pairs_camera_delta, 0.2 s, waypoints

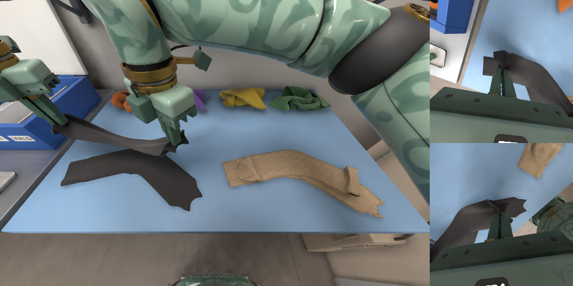R -87 -11 304, 0 65 76, 79 47 -40, 2. L -374 -56 339, 2 64 77, 97 -20 15, 4. Base. Head 0 50. Camera 1167, 0 -64 -77

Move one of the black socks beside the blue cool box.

R: position x=-9 y=+0 z=+1 rotation rx=+0.3 ry=-0.3 rz=+0.2 grip=-1 | L: position x=-9 y=+0 z=+1 rotation rx=+0.0 ry=-0.3 rz=+0.0 grip=-3 | base forward=+0 left=+0 turn_left=+0.0
